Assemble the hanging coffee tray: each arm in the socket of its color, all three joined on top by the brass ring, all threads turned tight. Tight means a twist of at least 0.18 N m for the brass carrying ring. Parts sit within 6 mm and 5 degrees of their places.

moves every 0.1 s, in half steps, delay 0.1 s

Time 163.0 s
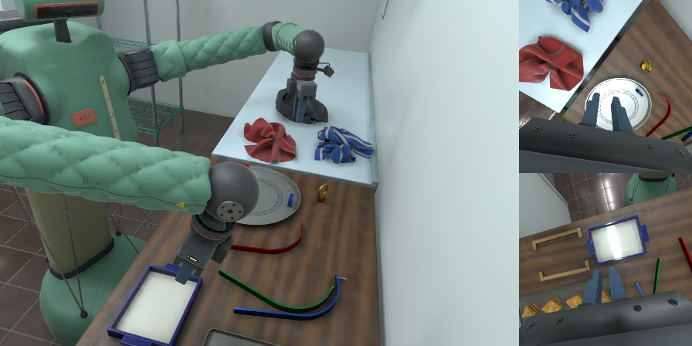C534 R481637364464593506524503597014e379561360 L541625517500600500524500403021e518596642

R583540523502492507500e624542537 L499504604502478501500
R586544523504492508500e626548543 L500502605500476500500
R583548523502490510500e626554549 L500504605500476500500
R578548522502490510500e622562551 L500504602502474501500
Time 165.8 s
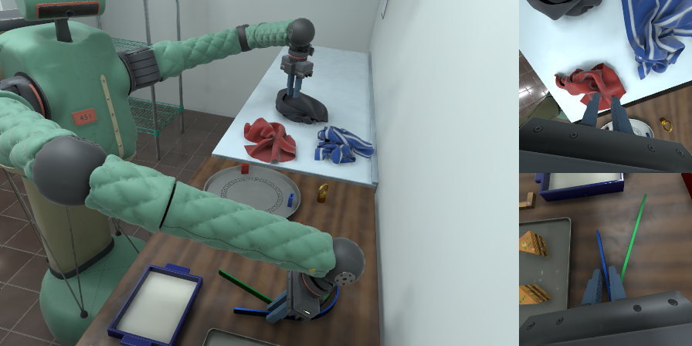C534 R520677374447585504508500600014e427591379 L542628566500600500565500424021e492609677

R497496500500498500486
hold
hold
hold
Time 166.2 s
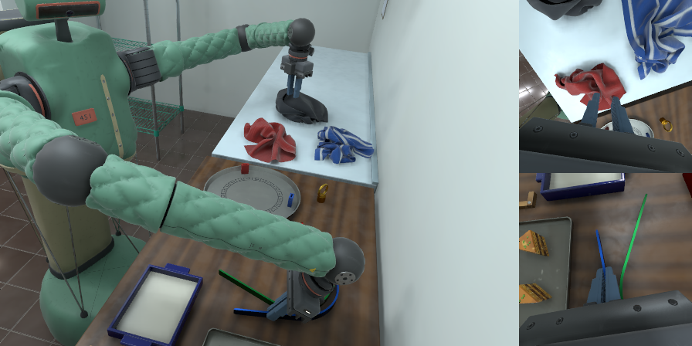C534 R520677374447585504507500600003e427591379 L542628566500600500565500424021e492609677

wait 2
R497466500
R499436502501500496500e507480511
R501420508508492488500e490468502
R503424518514484480500e478472492
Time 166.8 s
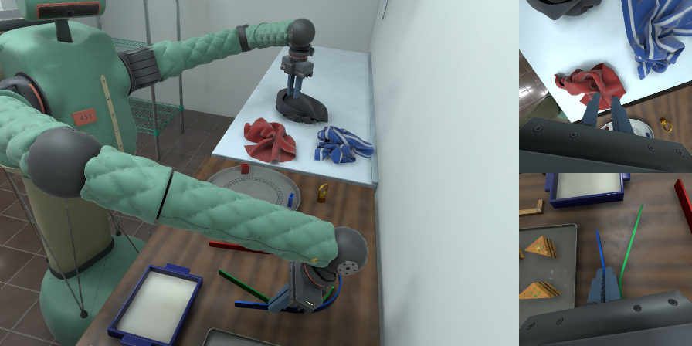C534 R520666375450587504504497600003e424584378 L542628566500600500565500424021e492609677

R506428524518482476500e476476488
R508438531519482474500
R509444542518482473500
R510448547516482475500
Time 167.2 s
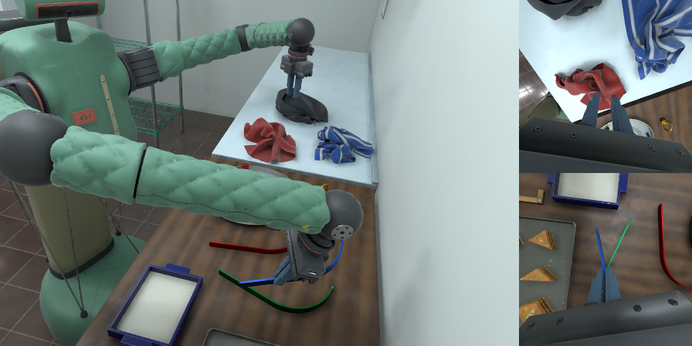C534 R522652382467594510488485598003e415577373 L542628566500600500565500424021e492609676

R512454554518482476500e488496492
R512458563519482474500e492500494
R511462564518482476500e492506494
R511466567518482476500e494512492
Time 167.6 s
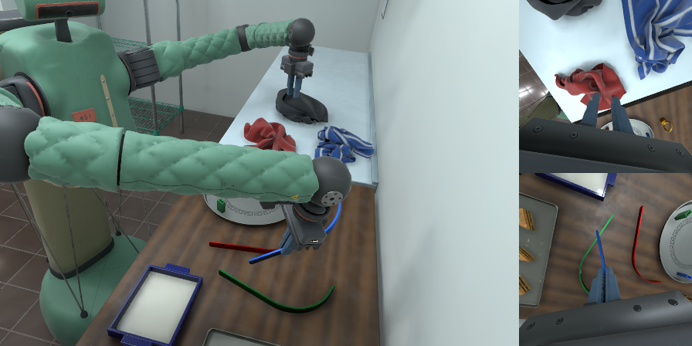C534 R525644395483597519471477593003e409574370 L542628566500600500565500424021e492609676

R513470574518480473500e498512493
R512474576518482473500e501518493
R512476578518482476500e507526495
R515480581518482476500e513528498
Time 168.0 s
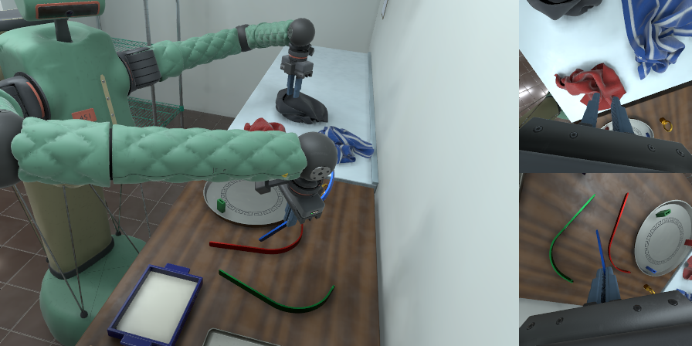C534 R529638412498595530453473584003e406576367 L542628566500600500565500424021e492609676

R516484584519482474500e511532496
R514486583519482474500e515538497
R511490580518482476500e517538499
R511492580519480474500e518540500
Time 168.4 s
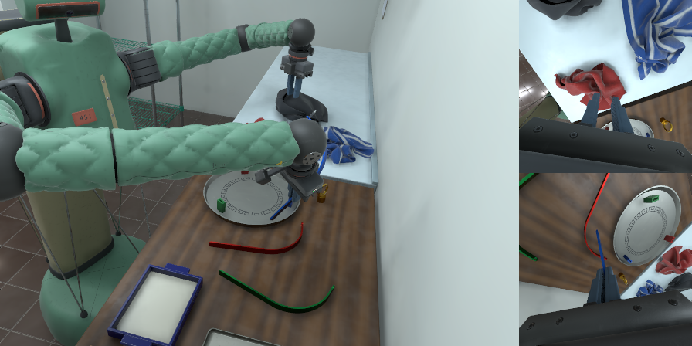C534 R533636431510590543436473572003e406581366 L542628566500600500565500424021e492609676

R511492577518480473500
R511496577518482473500
R509498576519482474500e523554501
R507502572518482476500
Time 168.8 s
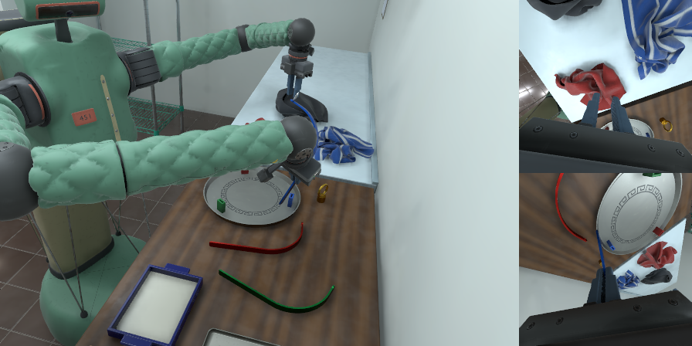C534 R536635448520580557422478558003e409590365 L542628566500600500565500424021e492609676

R507504566518482476500
R507508563519480474500
R504510554519482474500e520572504
R503512549519482474500
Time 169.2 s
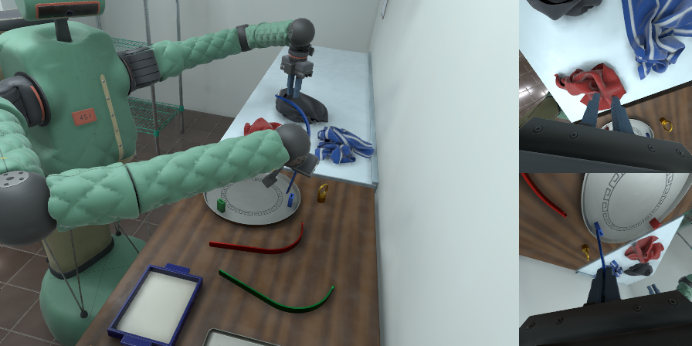C534 R538637462525567570411487544003e412603364 L542628566500600500565500424021e492609676

R501514545516482475500
R497518537515482476500
R495526527513488482500
R496532517508494491500
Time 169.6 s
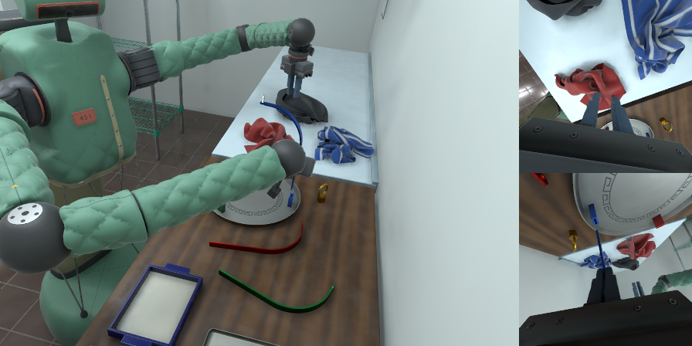C534 R538642470526555580405499532003e413620365 L542628566500600500565500424021e492609676

R495520509
R497504503501498498500e509512508
hold
hold
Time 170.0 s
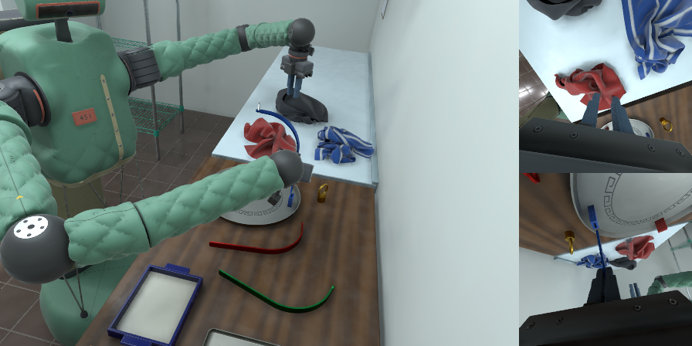C534 R538645472525553581405500530003e413622365 L542628566500600500565500424021e492609676

R500502497
R503504497499502502500
R501504498
R497504500
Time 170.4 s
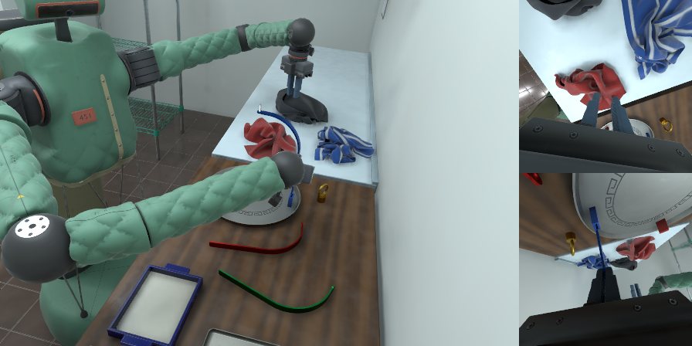C534 R539646471526553581405500531003e414623365 L542628566500600500565500424021e492609676

R496508499
R496510499
R498510499
R498512499
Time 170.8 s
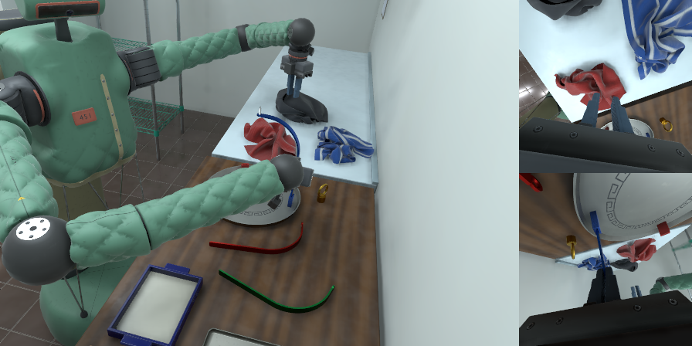C534 R539649471526553581405500531003e414625365 L542628566500600500565500424021e492609676

R497516500
R497522500e509516508
R496524499e509516508
R496522499e511520509
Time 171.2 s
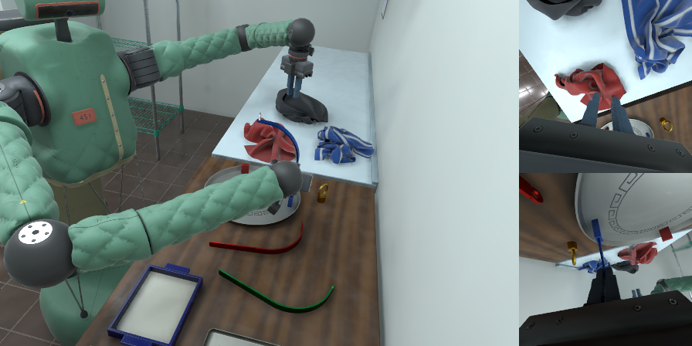C534 R539655471526553581405500531003e413627365 L542628566500600500565500424021e492609676

R497516500e511518509
R497512500
hold
hold
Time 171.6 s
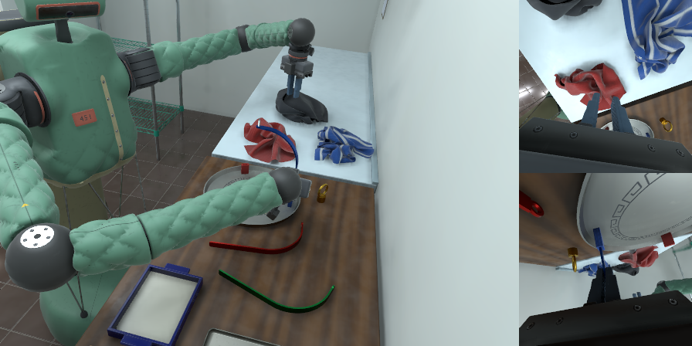C534 R539658471526553581405500531003e413629365 L542628566500600500565500424021e492609676

hold
R497500500500500500511
hold
hold
hold
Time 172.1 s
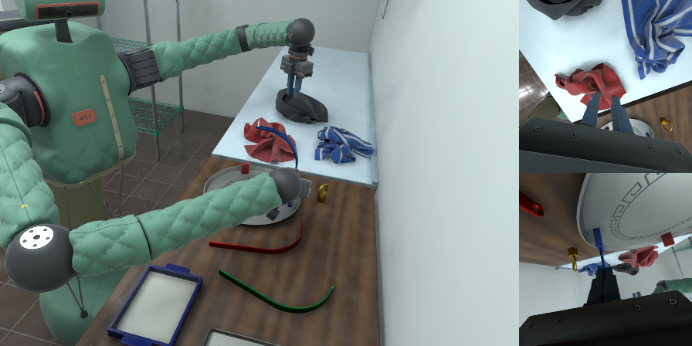C534 R538658471526553581405500531014e413629365 L542628566500600500565500424021e492609676

R497496495
R487496468 L497490500500510500500
R480494444499500502500e476508485 L496484499500520500500
R476486438496504507500e477484483 L497484497500528500500
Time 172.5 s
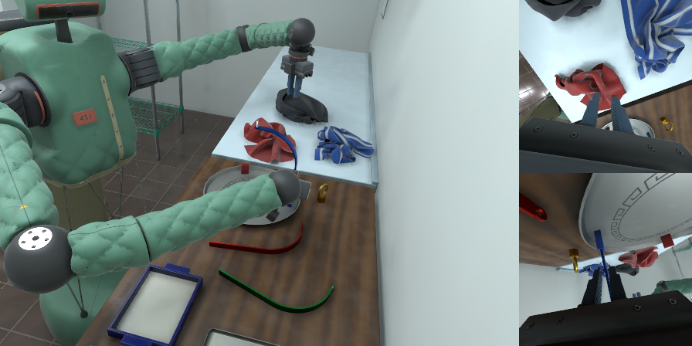C534 R537658467526554580405499531014e409629363 L542628566500600500561500421021e493609676

R479478448491510514500e489458488 L497486500500534500500
R484480466485512521500e498444496 L497488503500536500500
R488480471482516527500e509432502 L497490503500538500500
R488480474482516527500e514424509 L497490500500536500500
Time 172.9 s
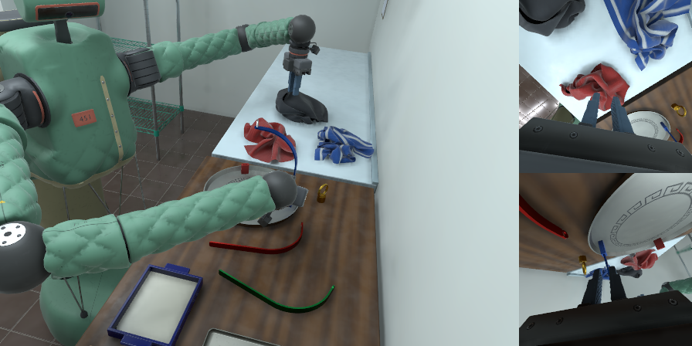C534 R534655457524563574408490538014e406616360 L542625566500600500538500408021e492608676

R485488474482516527500 L497494500500536500500
R485486471482518527500 L498492499500536500500
R483488470482518527500 L497492500501536498500
R482490472482516527500 L497494500501536498500
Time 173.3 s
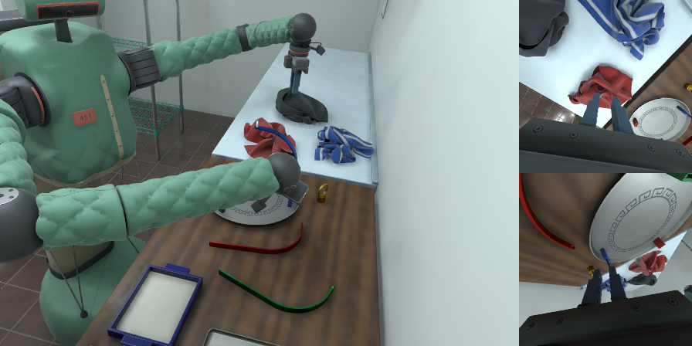C534 R531652451519576562418478552014e406601361 L542624566500600500511500401021e493608676

R481490473482516527500 L497496500500536500500
R479492472481516526500e520450522 L497498500500536500500
R479494472481516526500e519448524 L497498500500536500500
R478494473482516527500 L497498500500536500500
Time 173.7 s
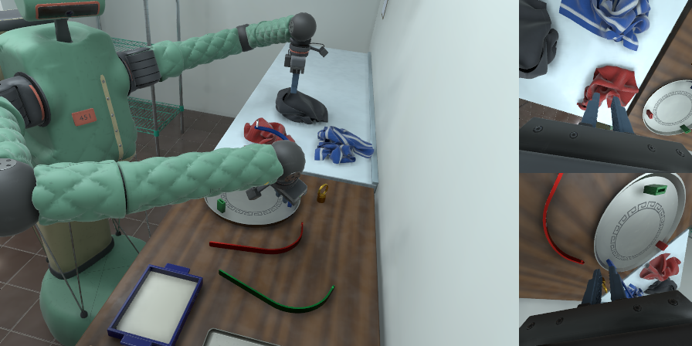C534 R527651445509587549431470566014e408589364 L542624566500600500483500401021e493608676

R479496472482518527500 L497500500500536500500
R479498472482518527500 L497500500500536500500
R478498473482516527500 L497498500500536500500
R478500473482516527500e528474529 L497500500500536500500
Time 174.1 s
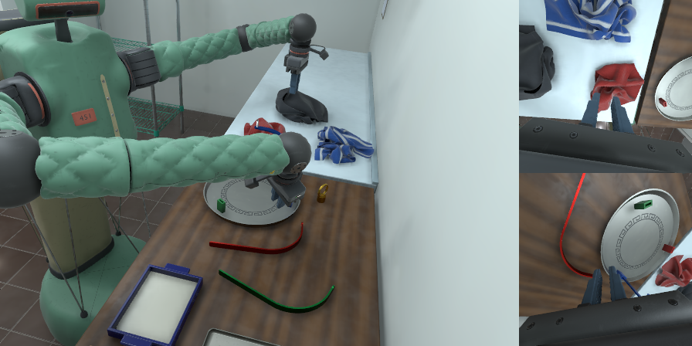C534 R523651439496593536447467578014e410581368 L542625566500600500456500410021e493609676

R478500473482516527500e528472532 L499500502500536500500
R478500473482516527500 L497500503500536500500
R477502475482518527500 L496502502500536500500
R478504476482518527500 L496502499500536500500
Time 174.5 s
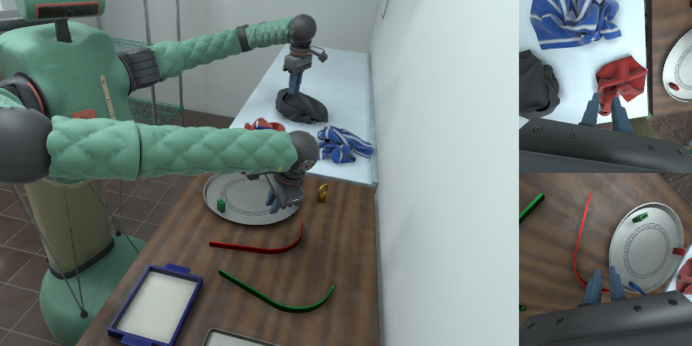C534 R519652433480595525464469588014e413574373 L542626567500600500433500426021e492609676

R480506478482516527500 L498500499500536500500
R480506478482516527500e538492535 L499500502500536500500
R480508480482516527500 L497500500498536499500
R481508482481516526500 L496500502498536499500
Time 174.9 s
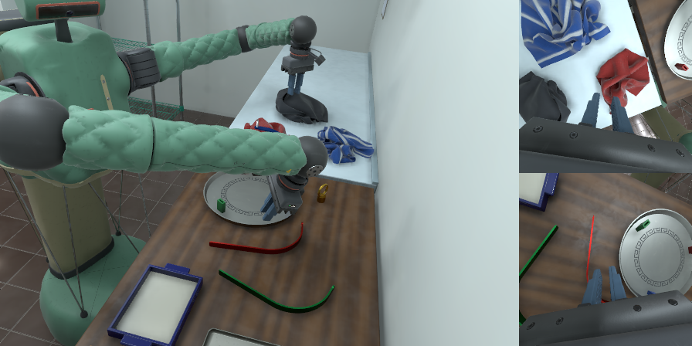C534 R515654428463592517482476595014e419571379 L542627567499600500415499447021e492610677

R480510483482516527500 L497500500501536498500
R482512484482518527500 L497500500501536498500
R484514484482518527500e544512537 L497500500500536500500
R486514488482516527500 L497498500500536500500
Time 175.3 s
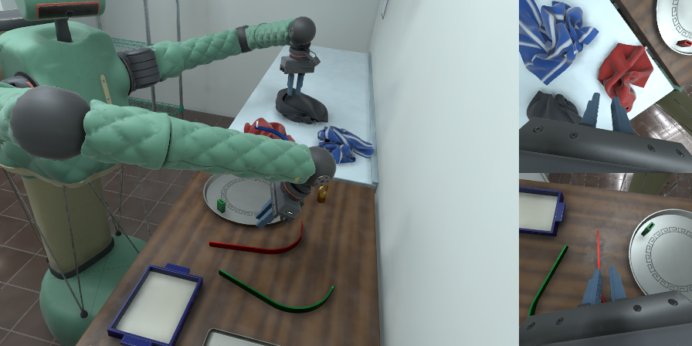C534 R512657424447584511499487599014e425571385 L542628567500600500404500473021e492610677

R486516491484514525500 L497498500500534500500
R488526492487512518500 L497498500500528500500
R491530495491508511500 L496498499500522500500
R494518495 L496496499500512500500
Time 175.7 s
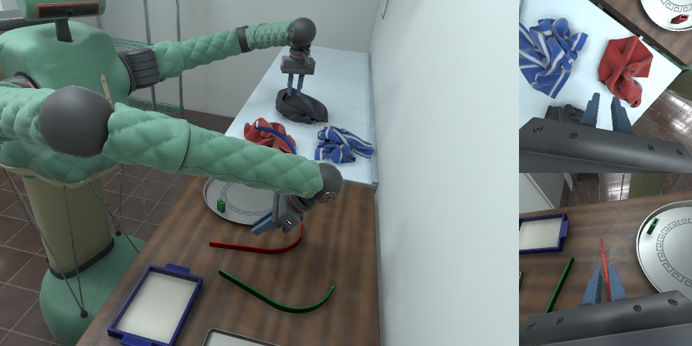C534 R510662423434575508511499599014e430575388 L543628567500600500400500497021e492610677

hold
hold
hold
hold
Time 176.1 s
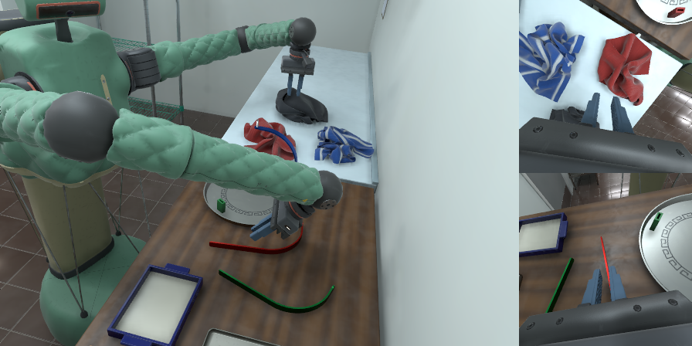C534 R509664422434575508512500599014e430575388 L542628567499600500400499500021e492610677

hold
hold
R499498502
hold
hold
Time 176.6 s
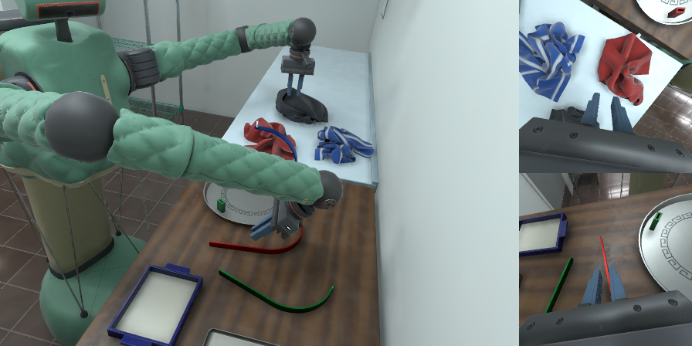C534 R510664422434575508512500599014e430576389 L542628567499600500400499500021e492610677

hold
R498522496e521524512
R498546496e527538512 Le505492494
R497550497e526544509
R497542497e523538509
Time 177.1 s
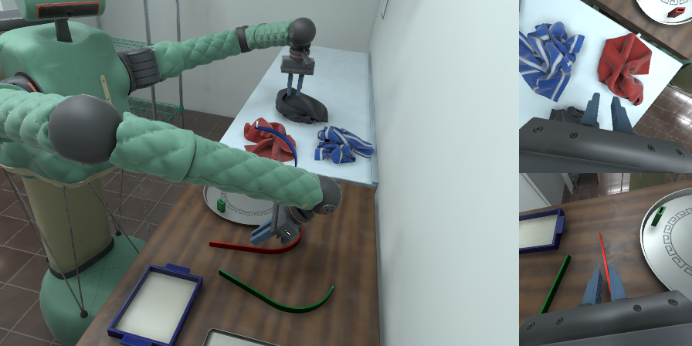C534 R510670422434574508512500599014e432580389 L542628568499600500400499500021e492609677

R497528500500500500500
R497516500
R497504500
hold
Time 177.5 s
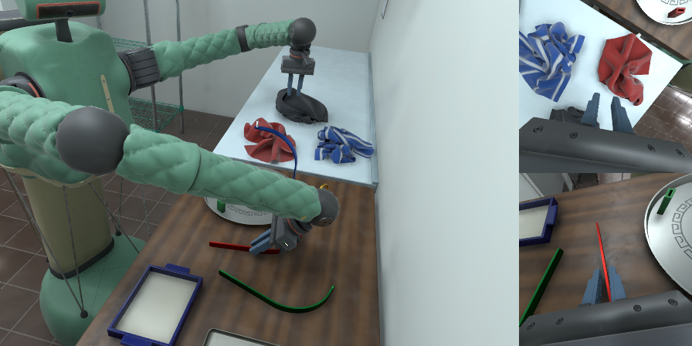C534 R510677422433574508512500599014e433582389 L542628567499600500400499500021e491609677

R497496500500500500486
hold
hold
hold
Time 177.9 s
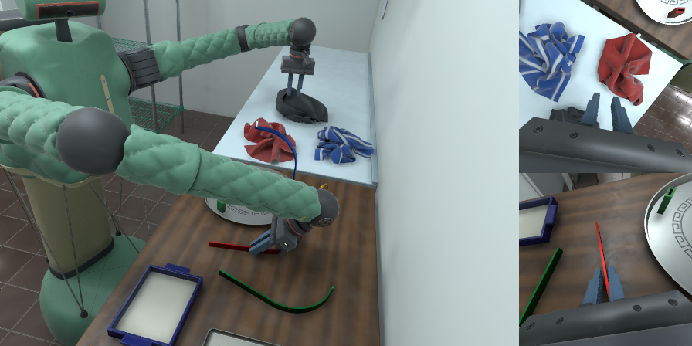C534 R510676422433574508512500599003e433582389 L542628567499600500400499500021e491609677

hold
hold
R496466499
R494436498500496497500
R490428499499484492500e491460508 L496496499
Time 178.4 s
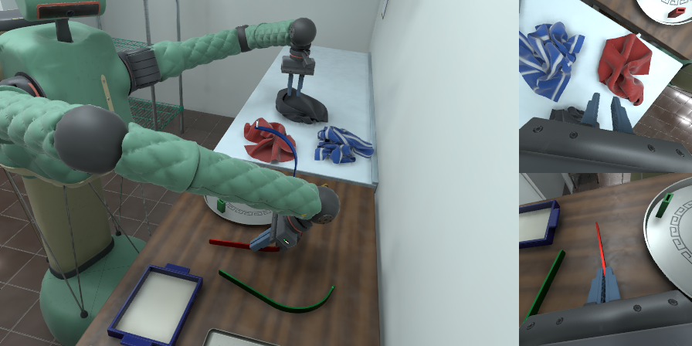C534 R510670422434575507510500599003e431579388 L543628567499600500400499500021e492609677

R485436503500472487500e491456511
R483434504500466484500e485454506
R481436504502464486500e479458500
R476436506502466486500e476460498
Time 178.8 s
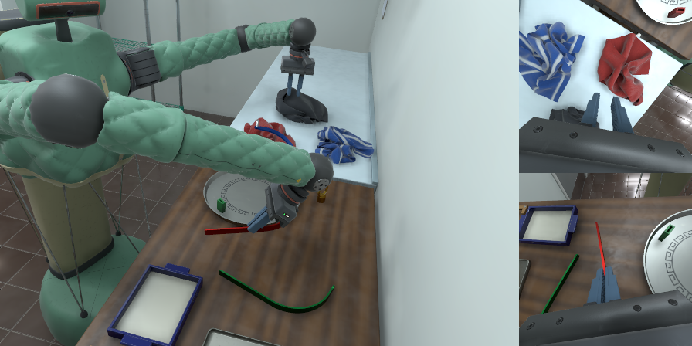C534 R506656423442581492486500599003e425566388 L542628567499600500400499500021e492609677

R473434511504466485500e468460494
R470432514506466484500e465460492
R467430517506466484500e464462490
R466432521506466487500e464466490
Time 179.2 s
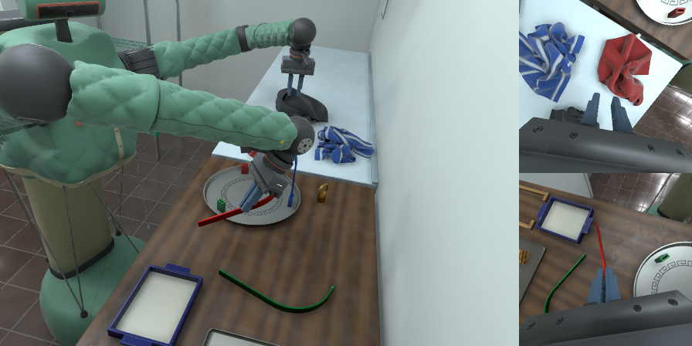C534 R500642426456588481461500592003e414554385 L542628567499600500400499500021e492609677

R465432523508466488500e464470490
R467434524509468486500e461474488
R465434528510468488500e462478486
R464436530509466489500e463482487
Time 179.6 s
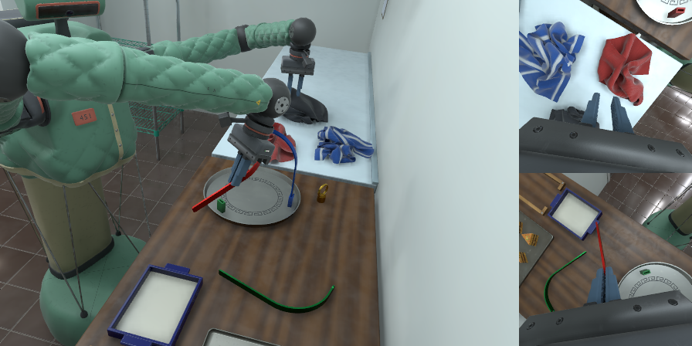C534 R493627432471593477438500578003e402546381 L542628567499600500400499500021e492609677

R464438530511466491500e465488486
R464438533512466489500e466492484
R466442534513468490500e470494485
R468446538513466490500e475498486
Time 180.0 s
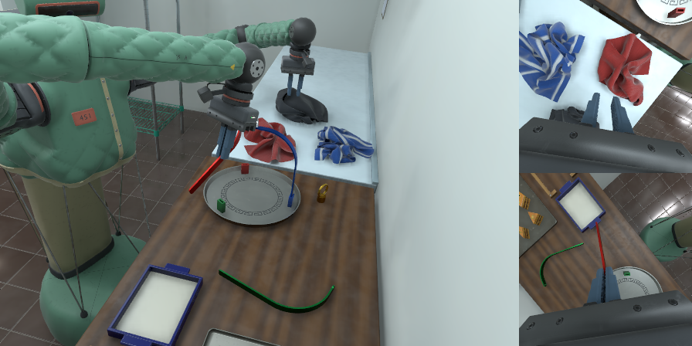C534 R486615439484597479420500560003e392543377 L542628567499600500400499500021e492609677

R469446539513466490500e479502488
R471452541514468493500e486504488
R471454544515466494500e491508489
R474458543517466496500e496512489
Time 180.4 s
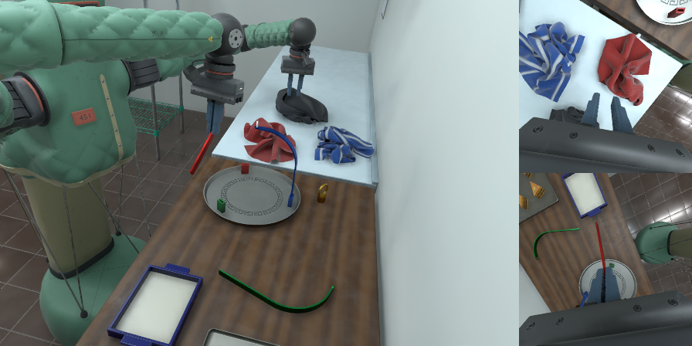C534 R480604448495599487407500536003e385542374 L542628567499600500400499500021e492609677

R475462542515466497500e501514490
R478466544515466497500e506516492
R481468547515466497500e514518493
R484472547517466499500e518520494
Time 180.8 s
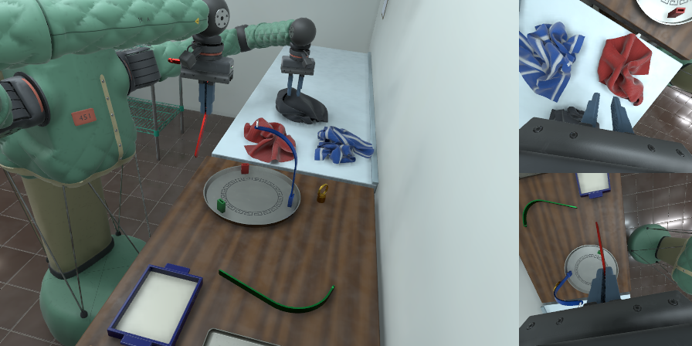C534 R476597458500600498401500511003e384544372 L542628567499600500400499500021e492609677

R485478542516468500500
R489488525508480499500
R496494507
hold
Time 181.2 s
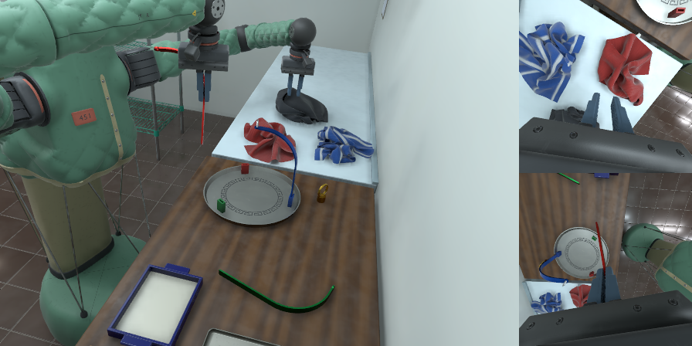C534 R474594464500600504400500495003e386547371 L542628567499600500400499500021e492609677

hold
R494492519507486501500
R492488540514472502500
R494490547516466503500e541528504
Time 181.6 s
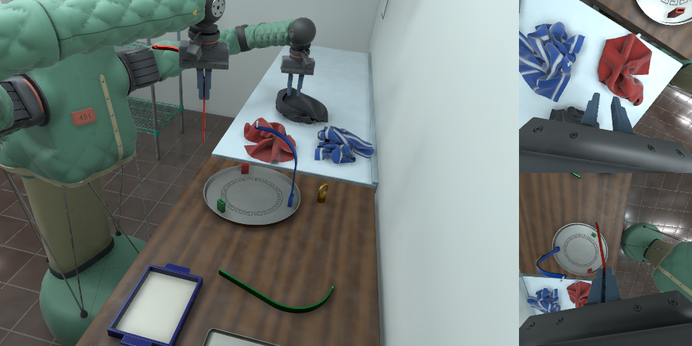C534 R474593468498600509401500485003e389549371 L542628567499600500400499500021e492609677

R497494547516464503500e546528508
R500498547516466506500e552534507
R501502545516466506500e556538511
R504508545516466506500e561540515
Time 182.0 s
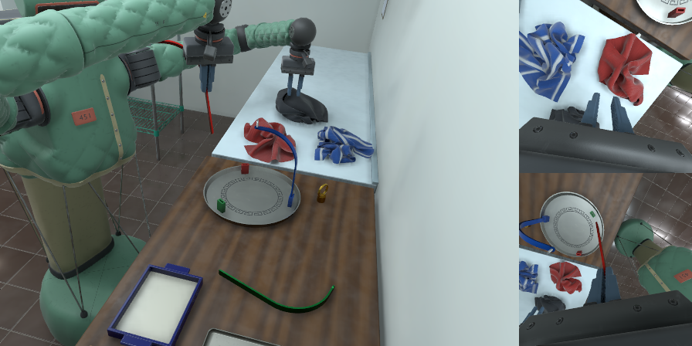C534 R474593479491598520409500459003e398555372 L542628567499600500400499500021e492609677

R508510543515466507500
R511514543514466509500
R514520543514466509500
R516522540512466510500e569546530
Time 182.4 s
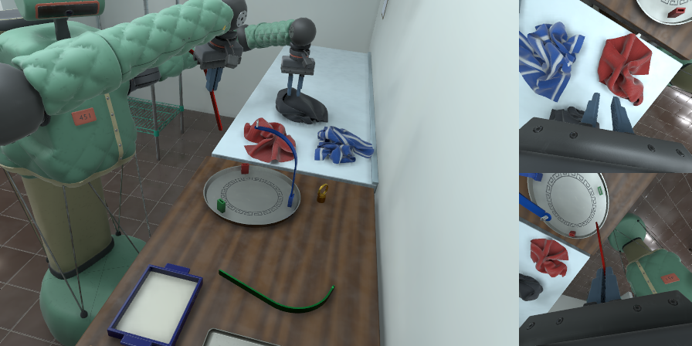C534 R477597489479594526423500437003e411564376 L542628567499600500400499500021e492609677

R516524537511466509500e570544535
R517526538509466511500e571548539
R518530534511466512500e572554542
R523534532510466513500e572554548
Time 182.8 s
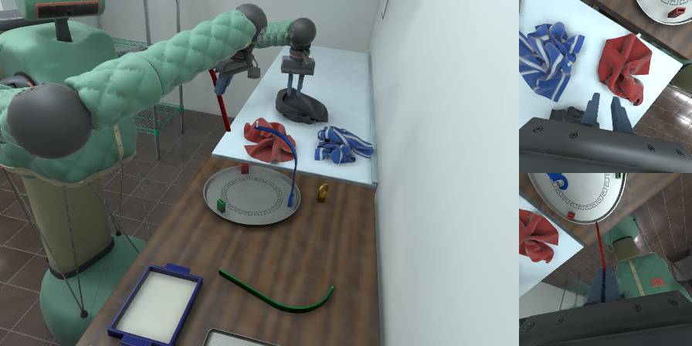C534 R482603497464590526442500418003e425573384 L542628567499600500400499500021e492609677

R524534531508466512500e570552551
R525536529507466514500e567552554
R525538526507466514500e567554560
R525538523505466512500e562550560
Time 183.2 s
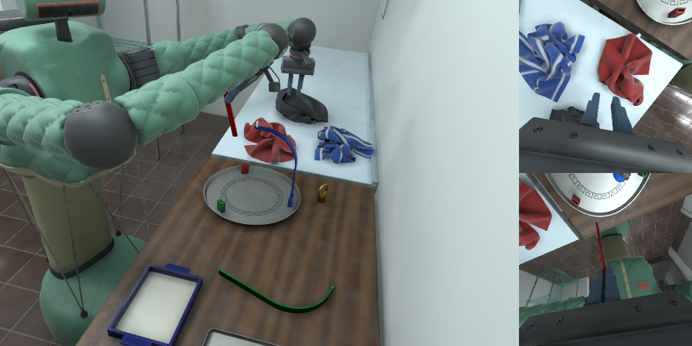C534 R488612503448583519466500406003e439584395 L542628567499600500400499500021e492609677

R526540522504466514500e558542565
R526540519503466515500e550510571
R525540516501466514500e544500572
R522536514500468513500e539490572
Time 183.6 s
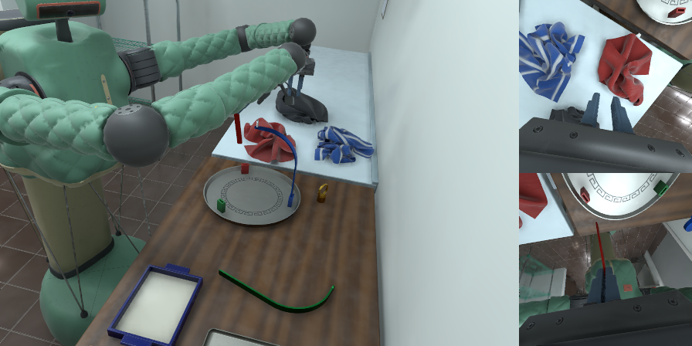C534 R495621508436576506491500400003e448587408 L543628567499600500400499500021e492609677

R522540511500466513500e535472579
R522538508498466514500e526434593
R519538506498468514500e521418605
R516540503499478507500e521462578
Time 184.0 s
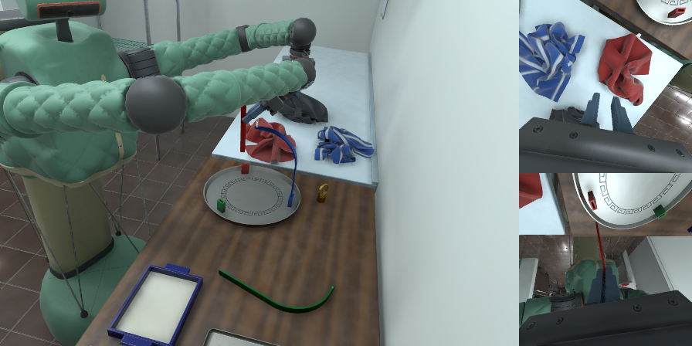C534 R500631510428568488516500401003e453573425 L542628567499600500400499500021e492609677

R514544502499488502500e524512549
R508528499e519526527
R501508498500500500500
hold
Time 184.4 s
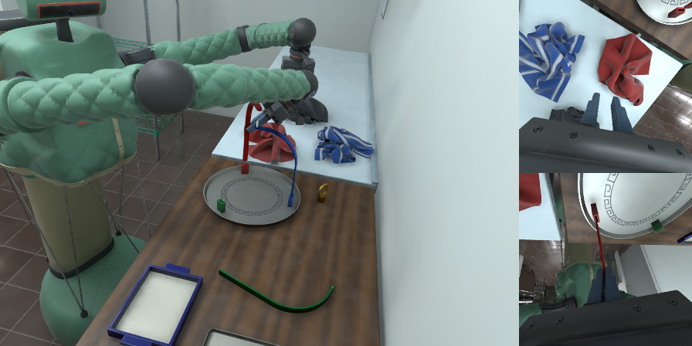C534 R503637510427567484522500402003e455573430 L543628567499600500400499500021e492609676

hold
hold
hold
R498506499
